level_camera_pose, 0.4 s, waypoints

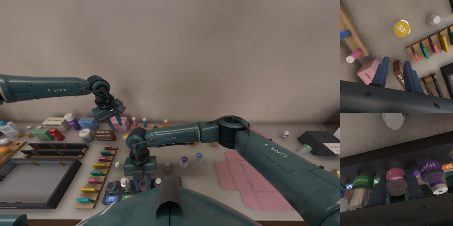R -103 506 145, 2 91 -40, 100 0 6, 34. L -257 403 369, -1 100 0, -66 -1 -75, 28. Base. Head 0 41. Camera 1407, 0 66 75, 100 0 0
R474626286502591460600500506034 L436601342499600500434499425028 B500500500 E500500

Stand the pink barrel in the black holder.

R474626286502592460600500506049
